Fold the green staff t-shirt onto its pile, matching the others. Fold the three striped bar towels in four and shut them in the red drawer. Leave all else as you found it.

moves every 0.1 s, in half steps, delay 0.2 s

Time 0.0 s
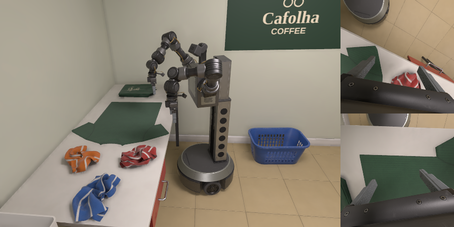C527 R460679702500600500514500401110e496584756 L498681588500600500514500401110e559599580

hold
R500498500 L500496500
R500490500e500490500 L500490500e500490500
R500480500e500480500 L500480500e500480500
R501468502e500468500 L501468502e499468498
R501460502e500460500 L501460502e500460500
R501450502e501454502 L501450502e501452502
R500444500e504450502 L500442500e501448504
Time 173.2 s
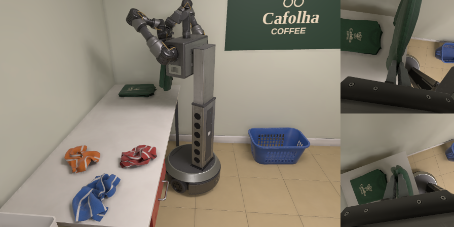C527 R495627831504594534597504477007e536530837 L483627779505594535597503478006e432538723

R493532500 L493532500
R490534503 L490534503
R487534502 L487534502498502501500
R482532503 L482530503
R478528503 L478528503
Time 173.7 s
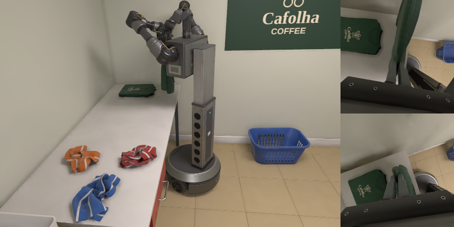C527 R493635831504594534597504477007e530534840 L481635780505594534597504477006e430543727

R471524504501500502500 L471524504501500502500
R465522506 L465522506
R463518507502500503500 L462518505501500502500
R463516507501500504500 L462516505501500504500
R463514507e478510493 L463514507
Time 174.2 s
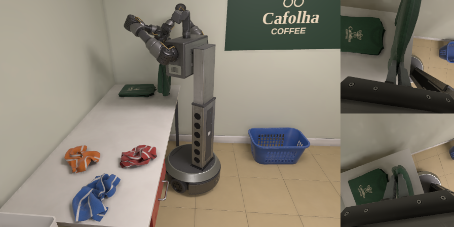C527 R486641833503594535597505477007e522540840 L474641781504594534597505477006e425549727

R463514507501500504500 L463514507501500504500
R463512507 L463512507e485510489
R462510505501500504500 L460510506502500503500
R462508505501500504500 L462508505502500503500
R467506506 L469506505501500504500
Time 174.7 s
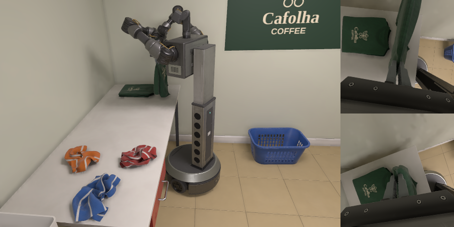C527 R475644834500594535597508477007e516543839 L463644783500594535597508477006e420552724

R476502505502500503500 L476504505
R485502503 L482502503
R493500500 L491500501501500502500
R497500500 L497498500
hold
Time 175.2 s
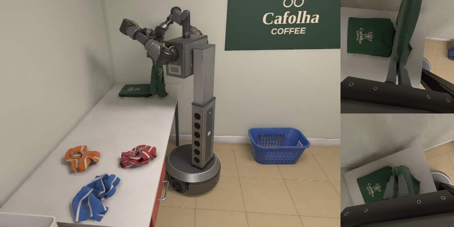C527 R471645835499593536597510477007e513545838 L458645784499594535597510477006e418554722

hold
hold
hold
hold
hold
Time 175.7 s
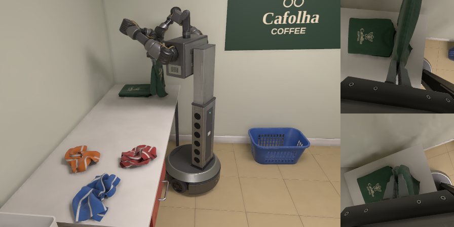C527 R470645835498593536597510477007e513545838 L458645784498593536597511477006e418554722

hold
hold
hold
hold
hold
hold
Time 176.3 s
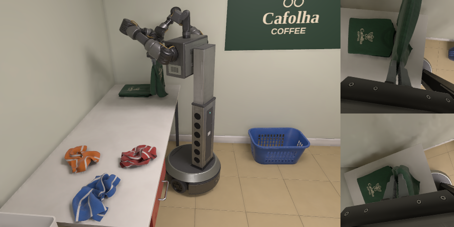C527 R470645835498593536597510477007e513545838 L458645784498593536597511477006e418554722

hold
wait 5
B507500503
B521500509
B538501517
B549501524
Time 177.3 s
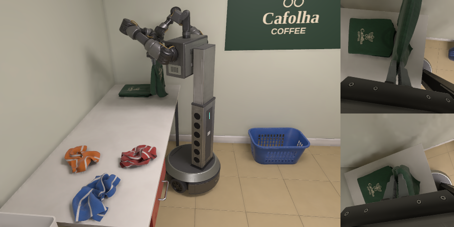C527 R469644836498593536597511478007e509545840 L457644785498593536597511477006e415554724

R483508507 B555501526
L491504501 B556501525
B550501523
R507494495 B537501517
B522501510
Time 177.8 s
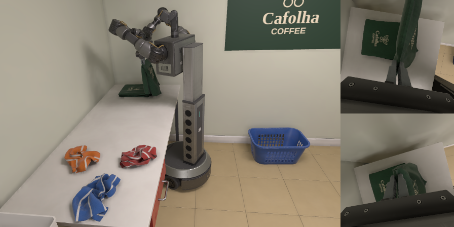C527 R432646847496593535599510487007e477545852 L424646794495594535599510486006e393554728

hold
hold
hold
R504498499
hold
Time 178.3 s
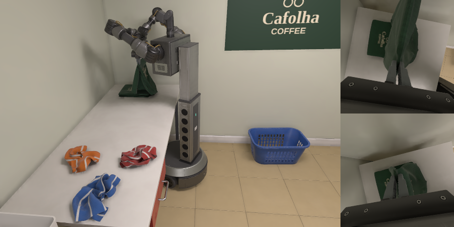C527 R429645847494593536599510488007e470545854 L422645794494593535599511487006e388554728

hold
hold
hold
hold
B500500500
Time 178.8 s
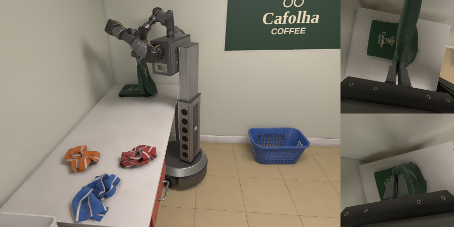C527 R429645847495593536599510488007e470545854 L422645794495593535599511487006e388554729

hold
hold
hold
hold
hold
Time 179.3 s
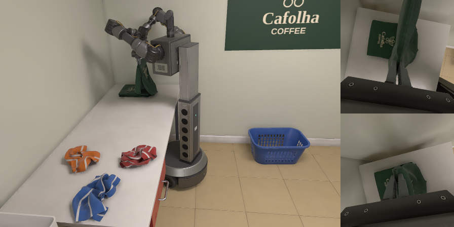C527 R428645847495593536599510488007e470545854 L422645795495593535599511487006e388554729

hold
hold
hold
hold
hold
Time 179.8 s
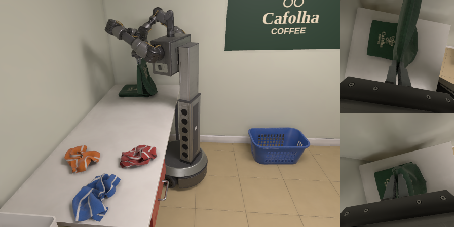C527 R429645847495593536599510488007e470545854 L422645795495593535599511487006e388554729

hold
hold
hold
hold
hold
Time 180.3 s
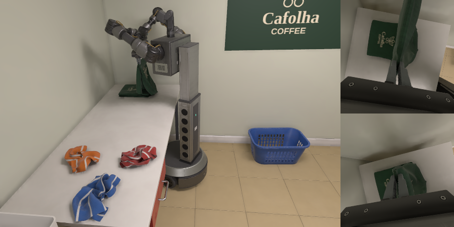C527 R429645847495593536599510488007e470545854 L422645795495593535599511487006e388554729

hold
hold
hold
hold
hold
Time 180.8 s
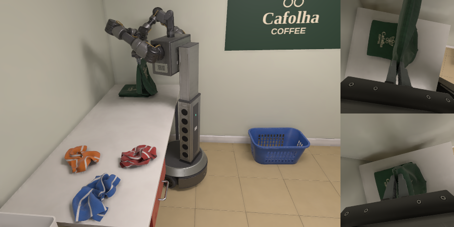C527 R429645847495593536599510488007e470545854 L422645795495593535599511487006e388554729

hold
hold
hold
hold
hold
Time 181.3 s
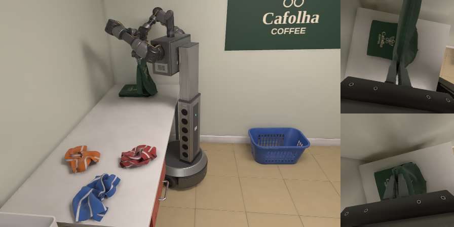C527 R429645847495593536599510488007e470545854 L422645795495593535599511487006e388554729

hold
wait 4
R496506501 L496506501
R491514501 L491514501
R485524503 L482524503
R478530503 L478530503
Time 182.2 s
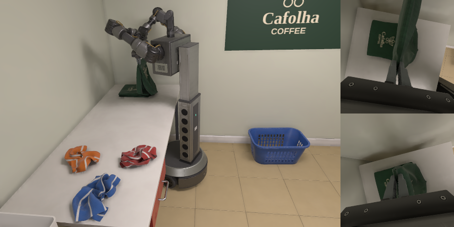C527 R428646847495593536599510488007e469546854 L421646795494593535599511487006e388555729

R473536504500500503500 L473536504501500502500
R472538505 L472538505
R475538506 L473538504
R475538506 L473538504
R473536504501500502500 L473536504500500503500
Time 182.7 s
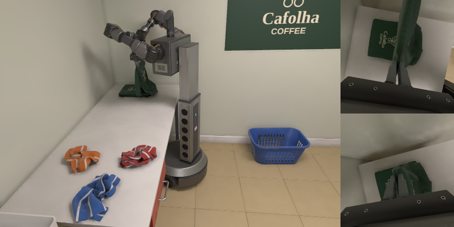C527 R422655848494593535599511488007e464553855 L415655796494593536599511487006e383564729

R472536505500500503500 L472536505
R471536504500500503500 L472536505
R470536506 L472536505501498502500
R469536505501498502500 L472536505
R469534505500498503500e482544506 L471534504501498502500e493524500
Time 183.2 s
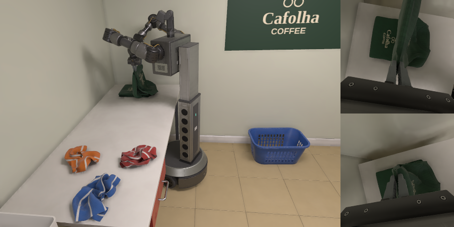C527 R415664849493593535598512488007e458562854 L409664797493593535598512487006e380572729

R469534505e483546507 L471536504500498503500
R470536506501500504500 L472534505
R470534506e483542500 L472534505
R469534505502498503500e485548503 L469534505501498502500
R468534503 L469534505502498503500
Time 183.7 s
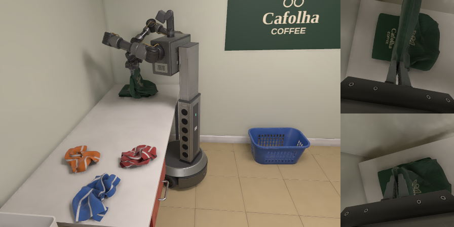C527 R408673851491593535598514488007e453572854 L402673798491593535598514488006e378579729

R468536503500498503500 L471536504
R467534506500498503500 L471534504501500504500
R467534506501498504500e488542496 L472534505
R467534506e490548500 L470534506501498504500
R469534505501500504500e492544499 L469534505
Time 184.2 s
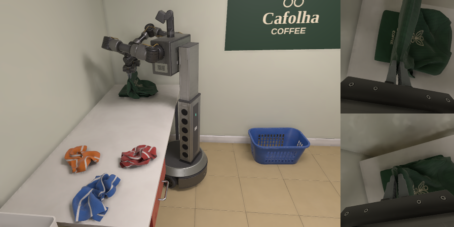C527 R399681852489593536598516490007e449583853 L394682800488593536598516489006e376586728

R467534506501500504500 L469534505501498504500
R466534504501498504500 L471534504
R466534504e490542490 L471534504501498504500
R469534505501498504500e493546493 L469534505
R471536504e491546491 L471536504501500504500
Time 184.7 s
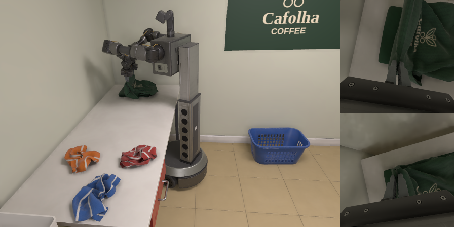C527 R391690854486592536598519490007e446593851 L386690801486592536598519490006e375593728

R471536504501498504500 L471536504501500504500
R471536504502500506500 L471534504502500506500
R472540503502500506500e496550488 L472540503501500504500
R471536504500500507500 L471538504502500506500
R473538504500500507500 L473538504502500506500
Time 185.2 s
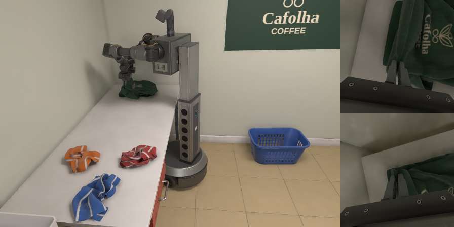C527 R383700855482591536597523491007e444605847 L378700802482591536597523491006e375600729

R473534504 L475534503500500507500
R480530502501500504500 L480530502
R483522500501500504500 L486522500500498503500
R488516501 L488516501
L494508502501500502500
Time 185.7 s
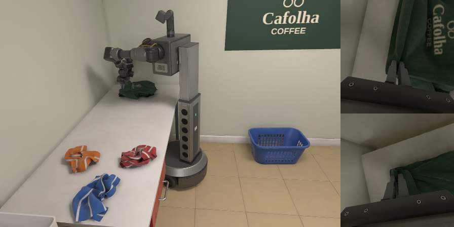C527 R377708856478591536596527491007e443613843 L372709803478591536596527491006e376607730

R498504501 L497504500
hold
hold
hold
hold
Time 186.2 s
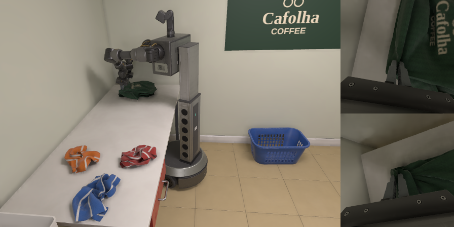C527 R376710856478590537596527491007e442615842 L371710803478590537596527491006e376608730

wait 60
R506490501 L507488500
R513476498 L513476498
R523462498499500498500 L520462498499500498500
R530452498499500496500 L528452497499500496500
R535444497 L533442498499502496500
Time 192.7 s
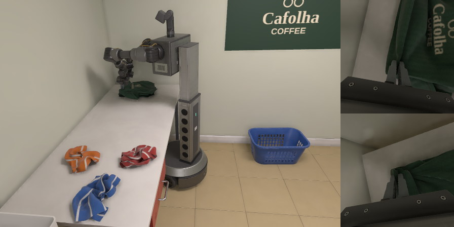C527 R379706855478591536596527491007e444611845 L374706803478591536596527491006e375605729

R537440496499502496500 L537440496499502496500e500450500
R538440495499502496500 L538440495499502496500e502448499
R539440497498502494500 L538440495498500494500e502450496
R541440495 L537440496498500494500e503452498
R540440494499502496500 L537438496499502496500
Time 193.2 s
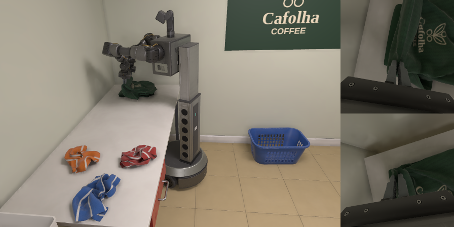C527 R388691854481591536597524490007e448599854 L382691802482591536597523490006e375593728

R540440494501502494500e511442509 L540440494499502496500
R541442493500502493500e511432502 L539440492499502496500
R542440490e514424500 L539442489499502496500
R543442489499504496500e520430503 L538442488498504497500
R543442489499504496500e518432497 L540442487
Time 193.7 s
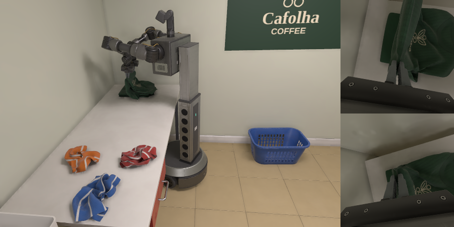C527 R399675852485592536597520489007e452583857 L393675800487592536597519488006e377581727

R542442487499504496500e518432494 L541440488499504496500
R543442484499502496500e520426486 L540442487
R542442483499502496500e522430487 L536444484499502496500
R542442483499502496500e523440491 L534444483499502496500
R542442483499504496500e525440490 L532442482499504496500
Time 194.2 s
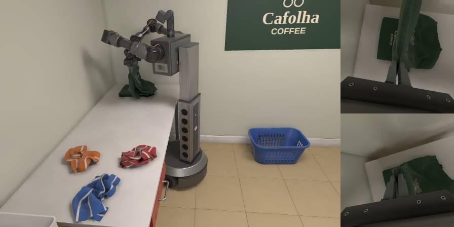C527 R408662849489593536598517486007e457566855 L401662797490593536598516486006e379570725

R542444483499506496500e525436480 L530444484499506496500
R542444480498508494500e525440480 L529444482499508496500
R540440474498508494500e526448484 L528440477499508496500
R541438471499510496500e527444476 L527438476498508497500
R540440469499510496500e529436465 L527440473498510497500
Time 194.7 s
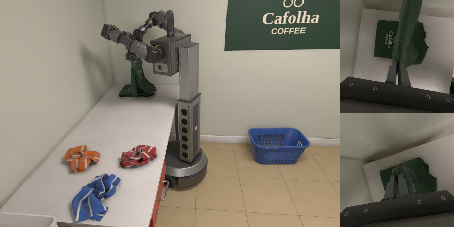C527 R420646843495593536597513481007e463551852 L409646792495593536597513480006e382559720

R540442467498510494500e527442466 L525442470499510496500
R539444462498510494500e525454473 L523444467498510494500
R538452461499510496500e524456468 L517452466498510494500
R535460460499512496500e523454459 L510460466499512496500
R534468458498512494500e518462460 L506468464499512496500
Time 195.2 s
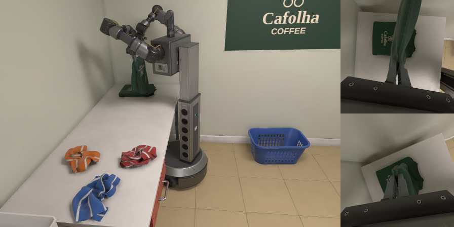C527 R429633835500594535596510473007e470537844 L415633785501594535596509473006e384550709

R533474450497514495500e510474466 L504474460498516497500
R531478446498516497500 L501478457498516497500
R529480440498518497500 L500480451498518497500
R528484436499518496500 L499482447498518497500
R525486435500518497500 L497486448498516497500
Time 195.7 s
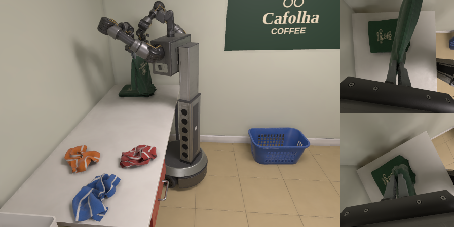C527 R437627823508594533592506461007e473530836 L416627774508594533592506461006e383548696

R521492441499516498500 L498492452499514498500
R516496454499512498500 L499496464499512498500
R511498467498508497500 L500498476499508498500
R507500485 L499500488499504498500
R502500496
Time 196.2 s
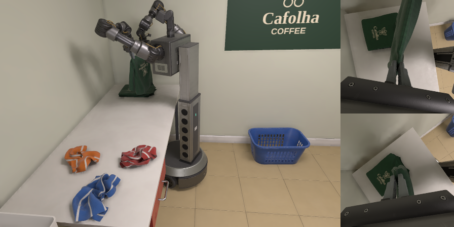C527 R441625810513594532587505450007e471529829 L415625764513594531587504450006e382550685

hold
hold
hold
hold
hold
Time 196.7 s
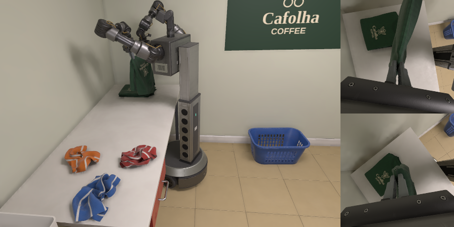C527 R442625809514594531586504450007e471529829 L415625763514594531586504450006e382550684

hold
hold
hold
hold
B495500500
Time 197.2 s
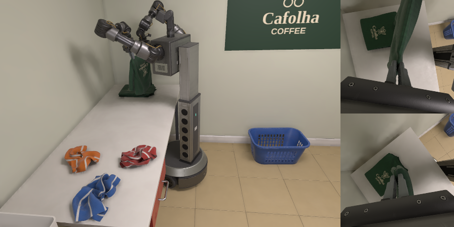C527 R442625809514594531586504450007e471529829 L415625763514594531587504450006e382550684

B486500500
B475500500
B465500500
L511494495 B456500500
B448500500
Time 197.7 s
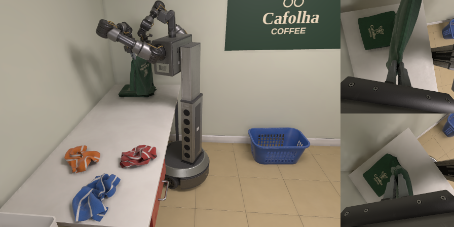C527 R448625805514594531586503450007e478529824 L422625759514594531587503450006e390550679

B441500500
B436500500
B432500500
B429500500
B428500500
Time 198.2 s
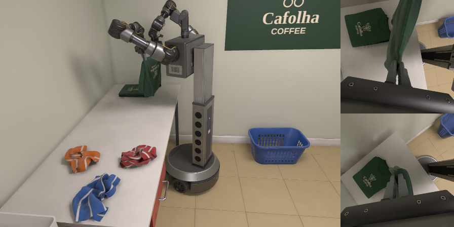C527 R475625789514594531586504450007e505529809 L449625744514594531587504450006e416550664

B428500500
B431500501
B435500501
B441500500
B448500500
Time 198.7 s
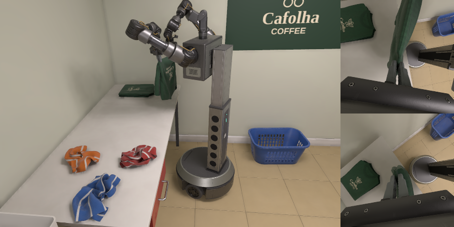C527 R508625770514594531586504450007e536529790 L481625725514594531587504450006e448550645

B456500500
B464500500
B474500500
B484500500
B493500502
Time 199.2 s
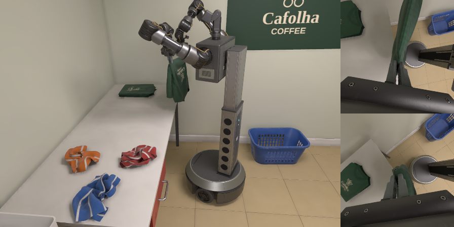C527 R527625759514594531586504450007e555529779 L501624713513594531587504450006e467550634

B498500511
B497500527
R496500498 B493500545
L503498490 B490499558
B488499567
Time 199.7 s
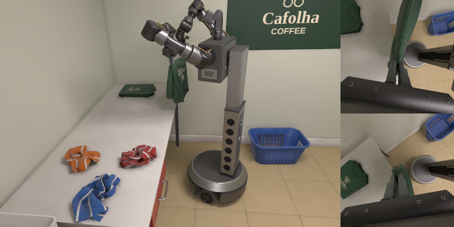C527 R523625755512594532590503456007e551529775 L500625707512594531590503456006e473550624

B487499571
B487499571
B488499565
B490499557
B493500542
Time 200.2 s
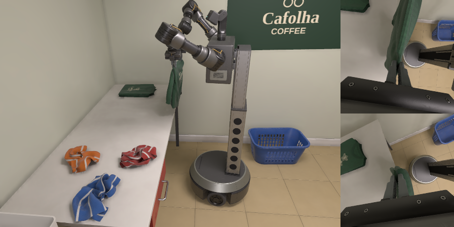C527 R516625731504594534598504479007e537529758 L505625679503594534598504479006e499550593

B496500526
R500500503
L497500507
hold
R501500504
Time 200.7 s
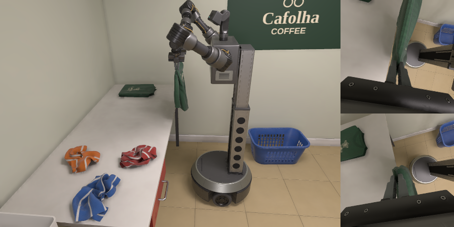C527 R514625723501594534599504488007e533529752 L508625670500594534599504488006e509550584

hold
hold
hold
hold
hold
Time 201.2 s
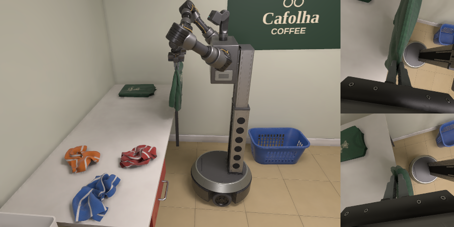C527 R515625723501594534599504487007e533529752 L508625670501594534599504488006e509550585

hold
hold
hold
hold
hold
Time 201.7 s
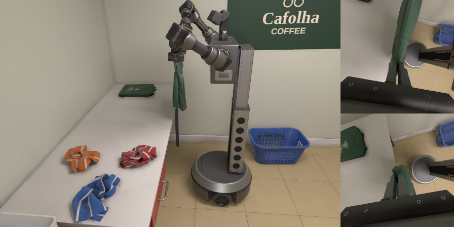C527 R514625723501594534599504487007e533529752 L508625671501594534599504488006e509550585

hold
hold
hold
hold
hold
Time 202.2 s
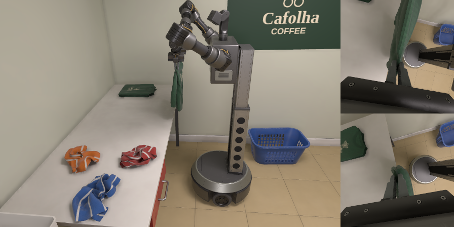C527 R514625723501594534599504487007e533529752 L508625671501594534599504488006e509550585

hold
hold
hold
hold
hold
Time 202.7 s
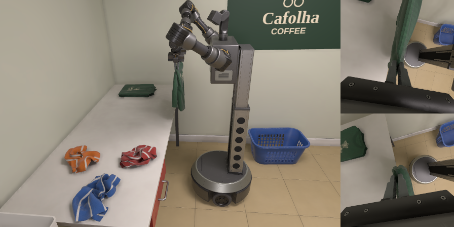C527 R514625723501594534599504487007e533529752 L508625671501594534599504488006e509550585

hold
hold
hold
hold
hold
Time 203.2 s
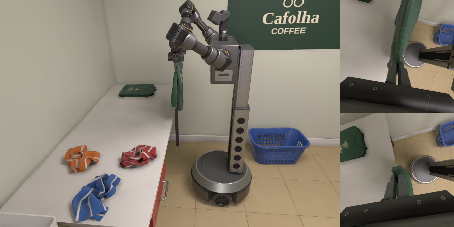C527 R514625723501594534599504487007e533529752 L508625671501594534599504488006e509550585

hold
hold
hold
hold
hold
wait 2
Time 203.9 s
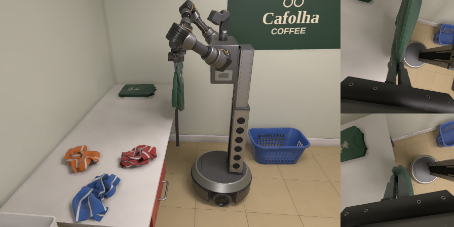C527 R514625723501594534599504487007e533529752 L508625671501594534599504488006e509550585

hold
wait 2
R503512500 L503512500
R504526499 L504526499
R504542499500500497500 L504542499500500497500
R503552498 L504552499
